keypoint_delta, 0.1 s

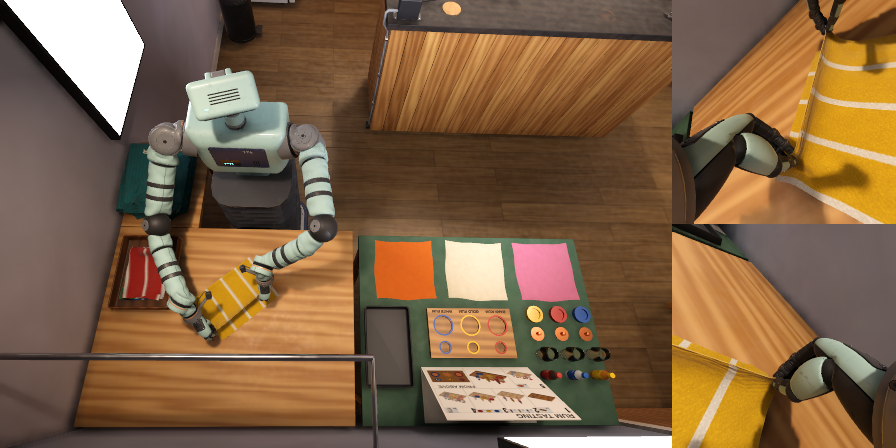R -395 1442 132, 18 98 3, 36 -4 -93, 0, tips 13 38 102, 16 45 105, 4 43 103. L -218 1442 281, -9 96 25, -11 -26 96, 0, tips 13 -36 104, 18 -46 105, 4 -45 104. Base. Camera 1495, 4 93 37, 100 -4 0

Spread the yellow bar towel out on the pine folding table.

R505510494499499499499499499t502513494i500489495m500499499 L506510493498499503499499503t501494498i499507497m500502499 B500500500
